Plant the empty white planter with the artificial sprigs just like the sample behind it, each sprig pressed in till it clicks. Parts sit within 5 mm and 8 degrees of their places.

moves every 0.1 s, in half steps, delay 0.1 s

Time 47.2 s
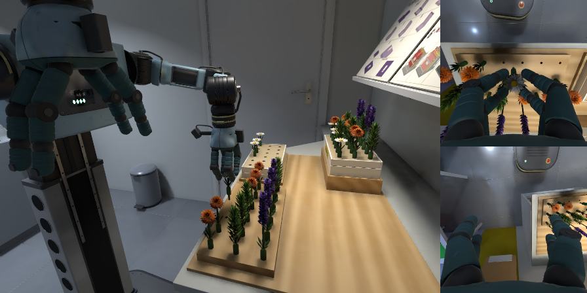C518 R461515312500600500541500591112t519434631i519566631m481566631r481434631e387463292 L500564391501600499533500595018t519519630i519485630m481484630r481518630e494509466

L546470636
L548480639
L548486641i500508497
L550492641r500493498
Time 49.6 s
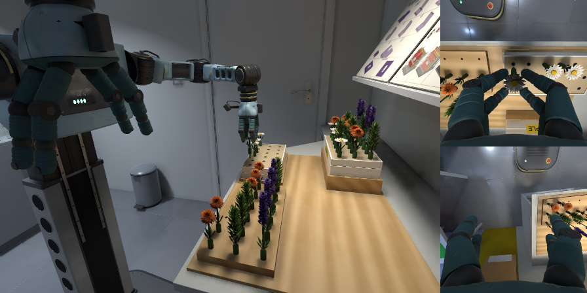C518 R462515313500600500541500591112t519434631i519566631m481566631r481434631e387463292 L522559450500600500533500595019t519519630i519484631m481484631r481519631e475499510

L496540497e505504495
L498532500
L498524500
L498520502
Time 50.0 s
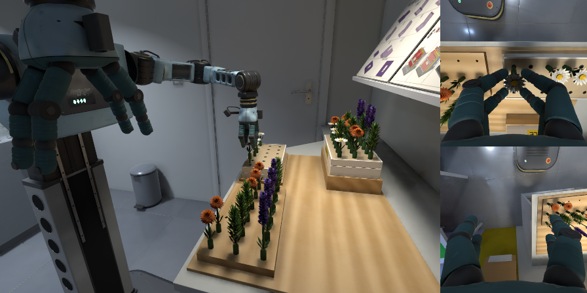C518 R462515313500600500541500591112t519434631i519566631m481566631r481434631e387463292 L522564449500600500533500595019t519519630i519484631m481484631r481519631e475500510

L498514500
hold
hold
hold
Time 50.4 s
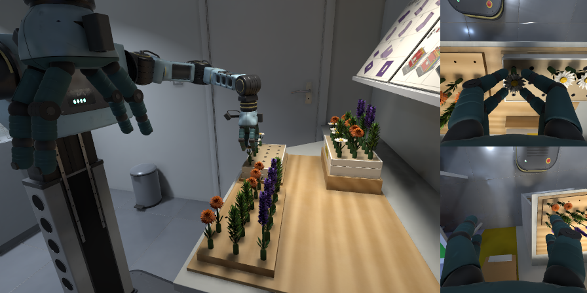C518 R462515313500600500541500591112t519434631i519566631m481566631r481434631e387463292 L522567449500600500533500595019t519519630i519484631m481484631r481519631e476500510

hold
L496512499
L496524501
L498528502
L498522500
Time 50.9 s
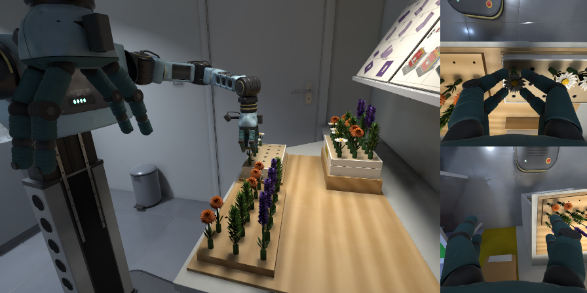C518 R461515313500600500541500591112t519434631i519566631m481566631r481434631e387463292 L521569449500600500533500595019t519519630i519484631m481484631r481519631e476501510

hold
L498512502i500507498m500506498r500493498
L498510502t500496499i500507497r500492497
Li500508497m500507497r500491497
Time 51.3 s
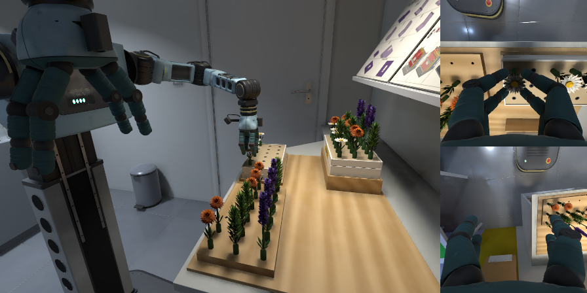C518 R461515312500600500541500591112t519434631i519566631m481566631r481434631e388463292 L521571449501600500533500595018t519519630i519485631m481484630r481519631e476501509

Li500506498
Lt500499500i500504499m500504499r500495499
Lt499500500i500502499m500502499r500497499
L498494502i500503499m500503499r500496499
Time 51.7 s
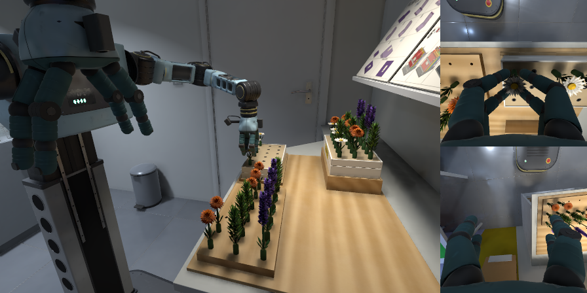C518 R462515312500600500541500591112t519434631i519566631m481566631r481434631e387463292 L521572449500600500533500595014t519517630i519487630m481486630r481517630e476502509

Lt500499500i500504499m500504499r500495499
Lt500498499i500505498m500506498r500494498
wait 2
Lt500499500i500503499m500503499r500497499
L498500500t500500501i500499500m500499500r500501500
Lt500502500i500498500m500498500r500502500
L498498500t500503500i500498500m500498500r500502500
L498482500t500502500
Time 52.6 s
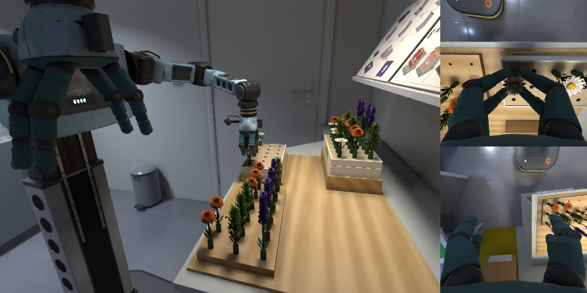C518 R461515313500600500541500591112t519434631i519566631m481566631r481434631e387463292 L521572449500600500533500595017t519518630i519485630m481484630r481518630e476501509

L498462500i500499500m500499500r500501500
L496444497t500499500
L493438491
L485446465t500499500i500497500m500498500r500501500
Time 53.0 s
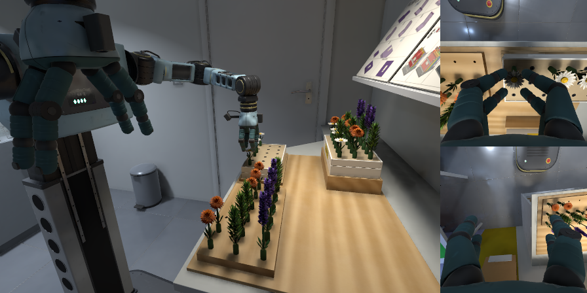C518 R462515313500600500541500591112t519434631i519566631m481566631r481434631e387463292 L521566449500600500533500595020t519519630i519483630m481482630r481520630e476500510

L475458438t500502500m500497500
L464472406t500502501i500496501m500496501r500502501
L457482384t500503501i500497501e553510431
L451490369
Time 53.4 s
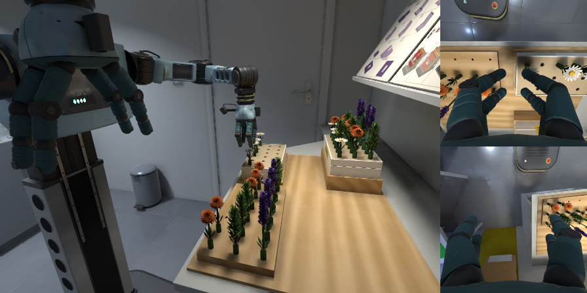C518 R462515313500600500541500591112t519434631i519566631m481566631r481434631e387463292 L518560438500600500533500595024t519521631i519480631m481480630r481521631e479500506

L448498365r500501500
L446504362
L446508362
L448510363
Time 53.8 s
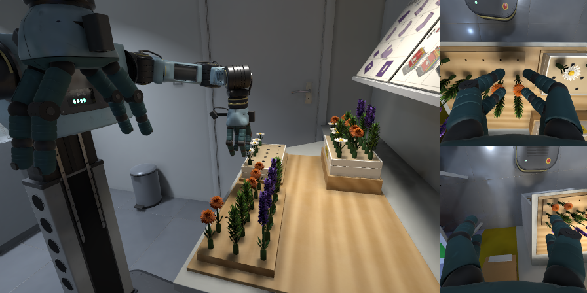C518 R461515312500600500541500591112t519434631i519566631m481566631r481434631e387463292 L510559416500600501533499595027t519522631i519479631m481479631r481522631e488503492

L448512363e531516377
L446514362e521516372
L448514365e511512370
L449514367e501512371
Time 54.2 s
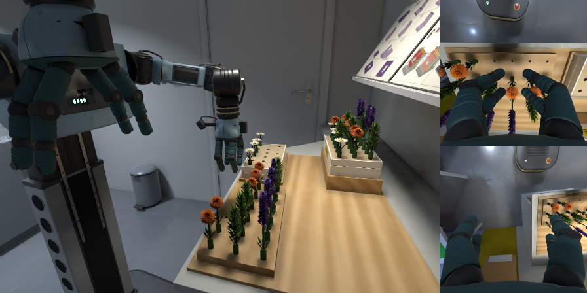C518 R462515312500600500541500591112t519434631i519566631m481566631r481434631e387462292 L501562393500600501533499595027t519522631i519479631m481479631r481522631e494506471

L452514375
L458514392
L466512414
L478508446
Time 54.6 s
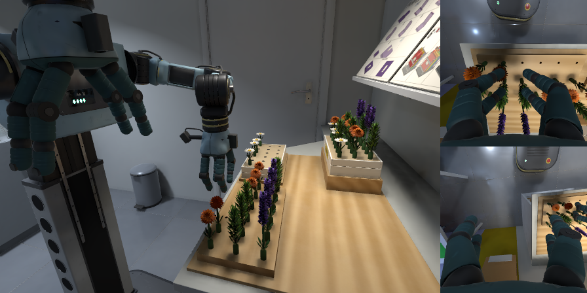C518 R461515312500600500541500591112t519434631i519566631m481566631r481434631e387462292 L494564373500600501532499595027t519522631i519479631m481479631r481522631e493508451

hold
hold
hold
hold
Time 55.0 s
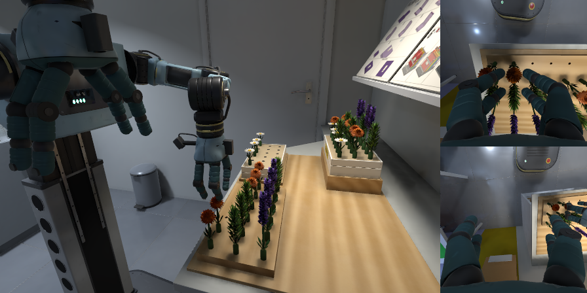C518 R461515312500600500541500591112t519434631i519566631m481566631r481434631e387462292 L492565367500600500533500595027t519522631i519479631m481479631r481522631e492509444

hold
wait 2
L501498504
L501498506
hold
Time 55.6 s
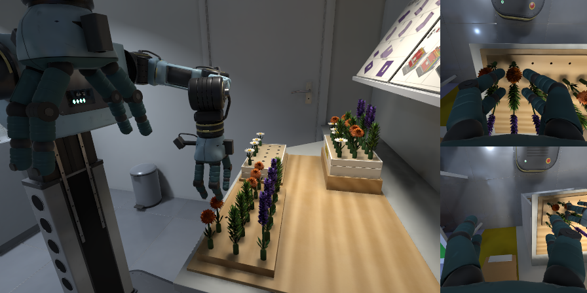C518 R461515312500600500541500591112t519434631i519566631m481566631r481434631e387463292 L492565368500600500533500595027t519522631i519479631m481479631r481522631e492509444

hold
hold
hold
L500524502
L500546502t500499500i500502500m500501500r500499500
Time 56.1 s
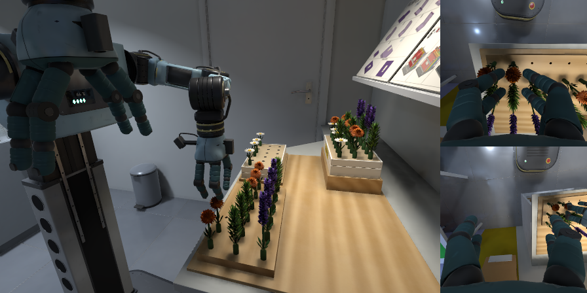C518 R461515312500600500541500591112t519434631i519566631m481566631r481434631e387463292 L492565368500600500533500595027t519522631i519479631m481479631r481522631e492509445

L500552502t500496499i500507498m500506499r500494499
L500540502t500499500i500501500m500501500r500500501
L498522502i500499500r500499500
L498510502
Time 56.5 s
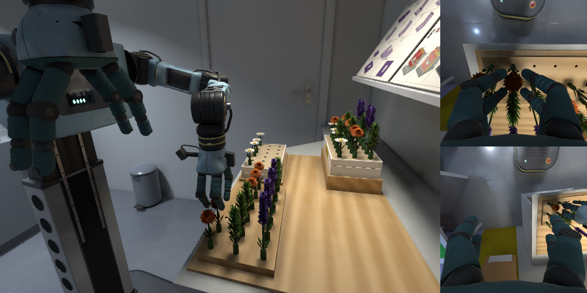C518 R461515312500600500541500591112t519434631i519566631m481566631r481434631e387463292 L492573368500600500533500595022t519520631i519482631m481481631r481520631e491512444

Lr500501500
Lt500495500i500505500m500504500r500495500
Li500505500
Lt500495500m500505500
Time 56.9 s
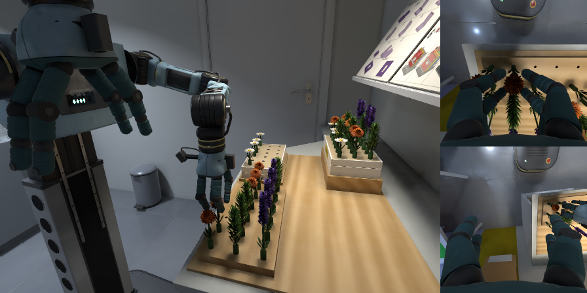C518 R461515312500600500541500591112t519434631i519566631m481566631r481434631e387463292 L492573368500600500533500595020t519518631i519482631m481481631r481519631e491513444

Lt500499500i500501500m500501500r500499500
Lt500497499i500506498m500505498r500495498
Lt500495498i500509497m500508497r500491497
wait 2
L499468504r500493498
L501436508
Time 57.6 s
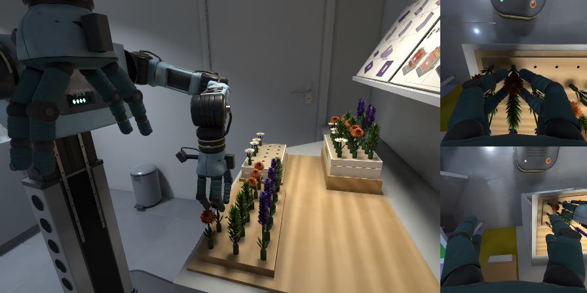C518 R461515312500600500541500591112t519434631i519566631m481566631r481434631e387463292 L492573368500600500533500595015t519516631i519484631m481484631r481515631e491513444

L512414530
L524410558i500506498r500494498e522456554
L537418589
L546426610
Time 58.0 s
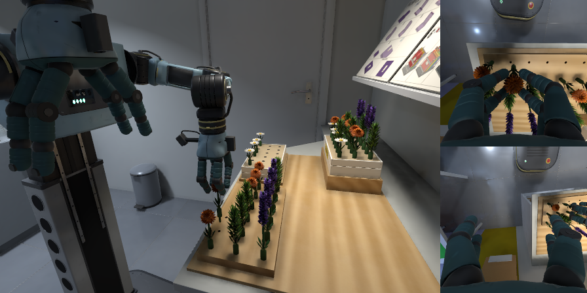C518 R461516312500600500541500591112t519434631i519566631m481566631r481434631e387463292 L494562371500600500533500595014t519515631i519485631m481484630r481515631e493508448

L552438623
L555448630
L557458634
L557464634
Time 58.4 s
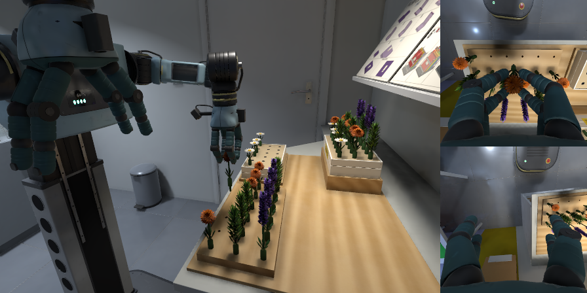C518 R461515312500600500541500591112t519434631i519566631m481566631r481434631e387463292 L502551390500600499533501595014t519515630i519485631m481485630r481515631e495503466

L556468636
L556472636e468478604
L558474636e463476598
L558476636
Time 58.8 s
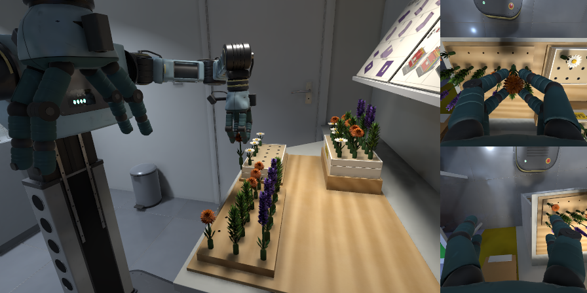C518 R461515312500600500541500591112t519434631i519566631m481566631r481434631e387463292 L512546411500600499533501595013t519515630i519485631m481485630r481515631e491500485

L558480638
L558482638
L558488638
L558492636
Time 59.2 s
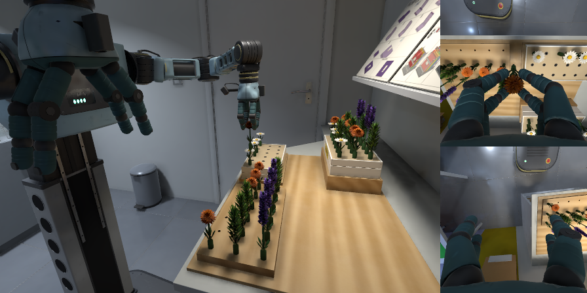C518 R461515313500600500541500591112t519434631i519566631m481566631r481434631e387463292 L522542434500600499533501595013t519515630i519485631m481485630r481515631e484497500

L556496636
L556502636
L556510636
L557516634
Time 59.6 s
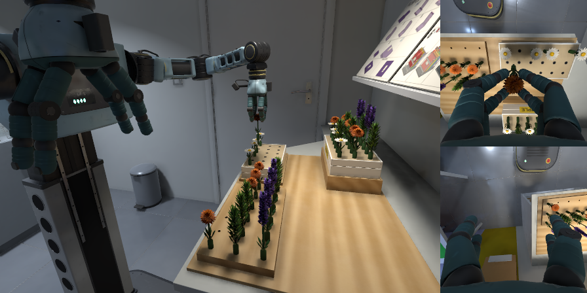C518 R462515313500600500541500591112t519434631i519566631m481566631r481434631e387463292 L531541456500600499533501595013t519515630i519485631m481485630r481515631e476496509

L557526634
L557532632
L555540630i500506498
L552542625
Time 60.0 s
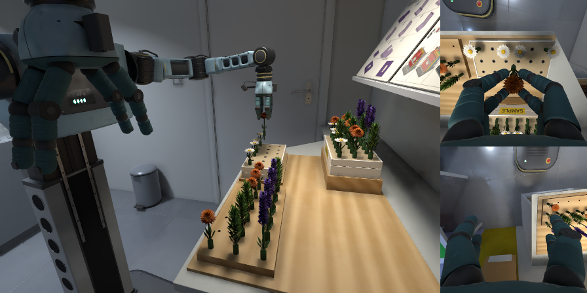C518 R462515313500600500541500591112t519434631i519566631m481566631r481434631e387463292 L541545478500600499533501594013t519515630i519485631m481485630r481515631e473496513

L544540610
L535534588e514502488
L522524556
hold
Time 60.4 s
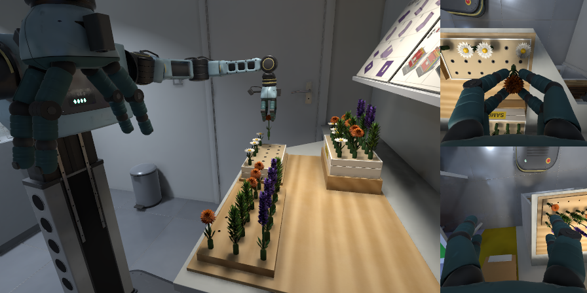C518 R462515313500600500541500591112t519434631i519566631m481566631r481434631e387463292 L549552497499600499533501595013t519515630i519486631m481485630r481515631e474497512

L503502509
hold
hold
hold
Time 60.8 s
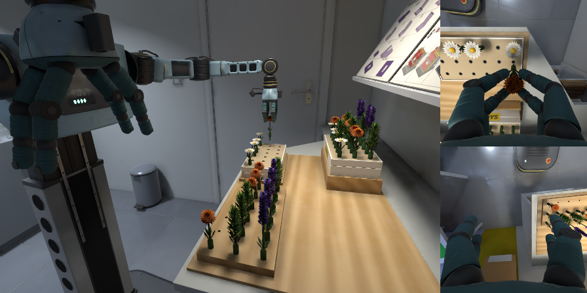C518 R462515313500600500541500591112t519434631i519566631m481566631r481434631e387463292 L551553501500600500533500595013t519515630i519486631m481485630r481515631e475496511

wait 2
L497498495
hold
L497498495
hold
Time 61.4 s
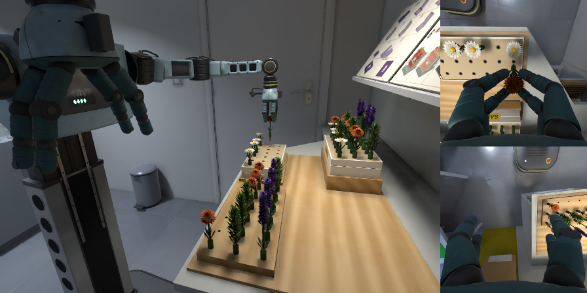C518 R462515313500600500541500591112t519434631i519566631m481566631r481434631e387463292 L551553500500600500533500595013t519515630i519486631m481485630r481515631e475496511

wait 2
L496516501
L496532501
L496538501
L496530501
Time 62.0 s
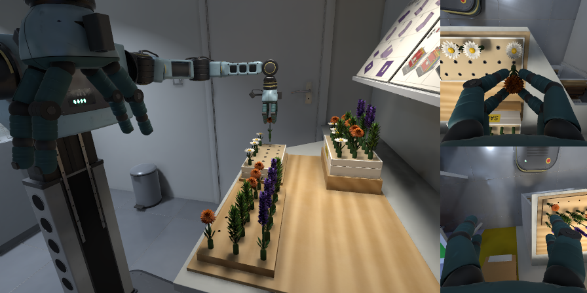C518 R462515313500600500541500591112t519434631i519566631m481566631r481434631e387463292 L551556500500600500533500595013t519515630i519486631m481485630r481515631e475497511

L496524499
L496518499
L498512500
hold
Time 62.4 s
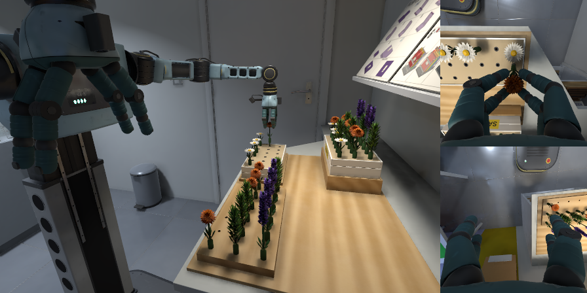C518 R462515313500600500541500591112t519434631i519566631m481566631r481434631e387463292 L550561500500600500533500595013t519515630i519486631m481485630r481515631e475498511

Lm500505499
hold
hold
L496512497
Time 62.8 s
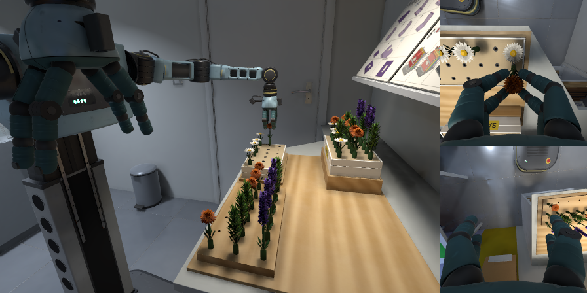C518 R462515313500600500541500591112t519434631i519566631m481566631r481434631e387463292 L551562501500600500533500595013t519515630i519486631m481485631r481515631e475498511

L496524497
L496528499
L498522500
hold
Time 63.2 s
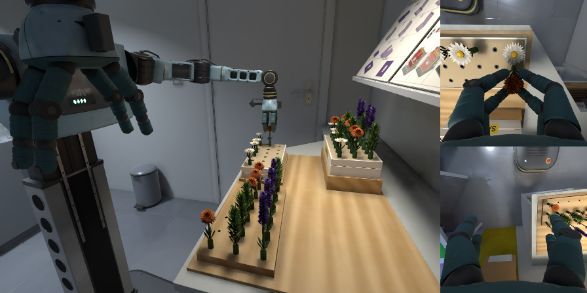C518 R462515313500600500541500591112t519434631i519566631m481566631r481434631e387463292 L551565500500600500533500595013t519515630i519486630m481485631r481515631e475499511

hold
Lt500497499r500493497
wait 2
L498500502
L498494502
L498492502
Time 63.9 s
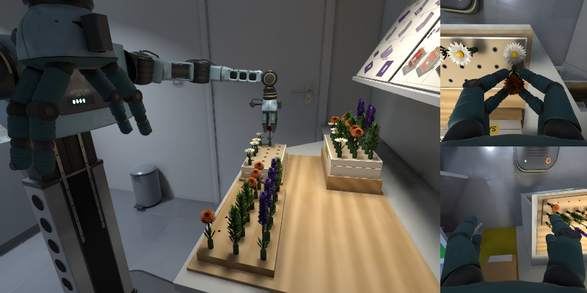C518 R461515312500600500541500591112t519434631i519566631m481566631r481434631e388463292 L551565500501600500533500595014t519516630i519485630m481485631r481516630e475499510

hold
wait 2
L496496499t500498500i500503499m500503499r500496499
L496498499t500499500i500501500m500501500r500499500
L496500499t500502500i500498500m500498500r500502500
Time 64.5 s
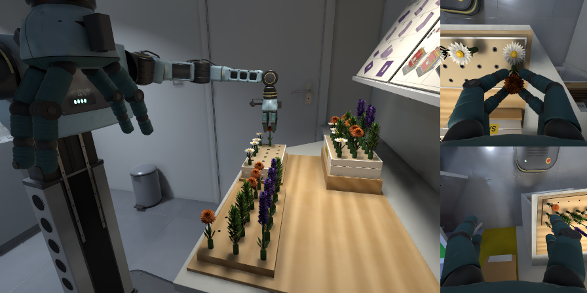C518 R462515313500600500541500591112t519434631i519566631m481566631r481434631e387463292 L551565500500600500533500595015t519516631i519484631m481484631r481516631e475499511

L496496499t500503500i500497500m500497500r500503500
L496468499
L494438497
L490414484
L483410467t500502500i500497500m500497500r500502500
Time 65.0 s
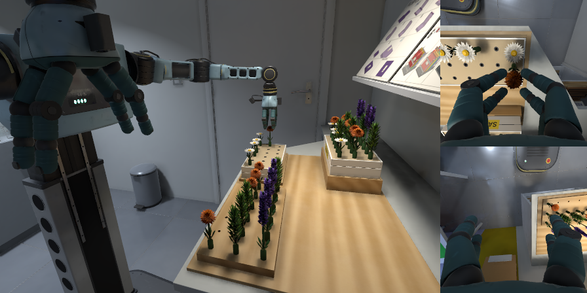C518 R462515313500600500541500591112t519434631i519566631m481566631r481434631e387463292 L550559500500600500533500595021t519519631i519482631m481482631r481519631e474498511

L472420441t500503500i500496500
L462434417m500497500r500502500
L453452396r500502500
L447466383
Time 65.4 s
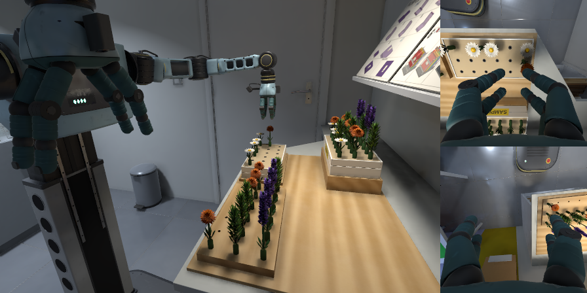C518 R462515313500600500541500591112t519434631i519566631m481566631r481434631e387463292 L546546490501600500533500595027t519521631i519478631m481479631r481521631e473496513

L442480372
L439490365
L438500363e523502479
L438508363t499500500e531502470
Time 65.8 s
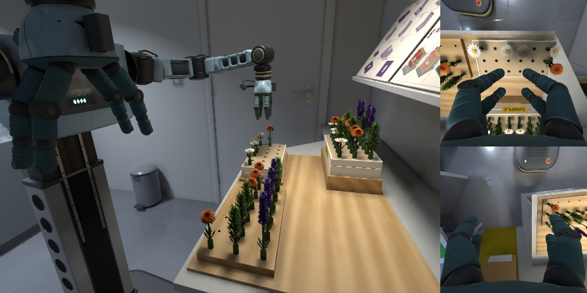C518 R462515313500600500541500591112t519434631i519566631m481566631r481434631e388463292 L537543470501600501532499595028t519522631i519478631m481478631r481522631e473495512

L438514363
L438516363
L438520363
L438522363
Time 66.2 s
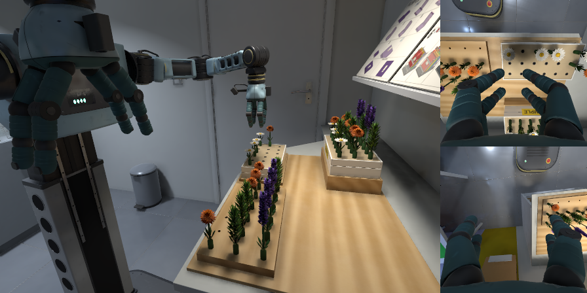C518 R462515313500600500541500591112t519434631i519566631m481566631r481434631e387463292 L528545447501600501532499595028t518522631i519478631m481478631r481522631e478496507

L438524363
L437524365
L437526365e545518414
L439526367
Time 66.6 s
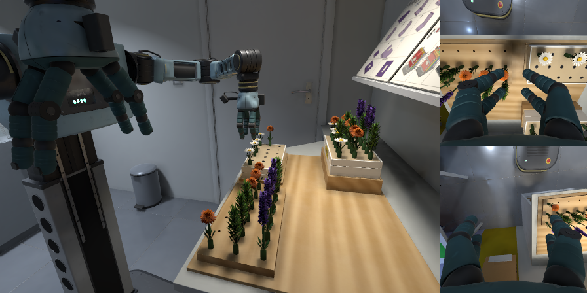C518 R462515313500600500541500591112t519434631i519566631m481566631r481434631e387463292 L518549425500600501532499595028t518522631i519478631m481478631r481522631e486500496

L441526368
L439528367
L439528367
L439528367
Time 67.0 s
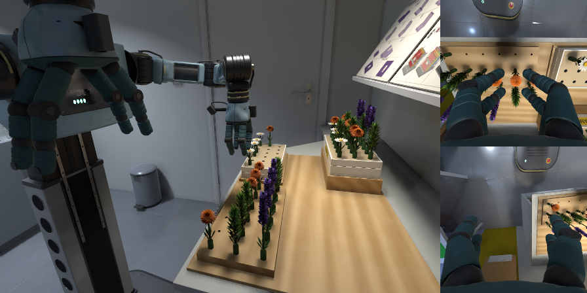C518 R461515312500600500541500591112t519434631i519566631m481566631r481434631e387463292 L509554403500600501532499595028t518522631i519478631m481478631r481522631e493503480

L441528370e508514380
L441528370
L441528370
L440528372
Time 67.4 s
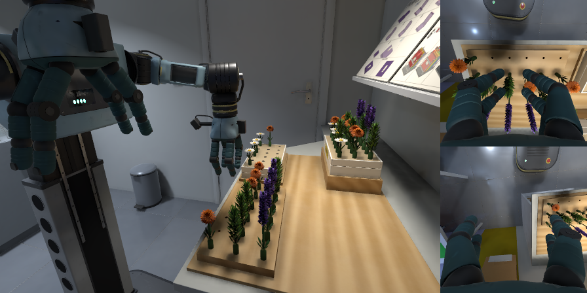C518 R461515312500600500541500591112t519434631i519566631m481566631r481434631e387463292 L499559381500600501532499595028t518522631i519478631m481478631r481522631e495506460

L445526380
L450524391
L459520411
L468516432
